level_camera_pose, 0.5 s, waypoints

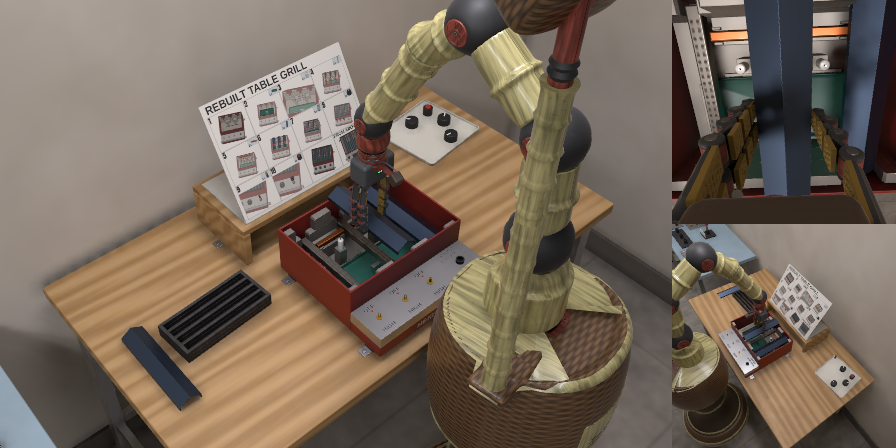R 76 1325 1374, 1 100 0, 76 -1 65, 55. Base. Camera 1503, 0 70 71, 100 0 0
R519831593501600500576499565055 B500500500

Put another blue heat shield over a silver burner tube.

R519843594501600500576499565045
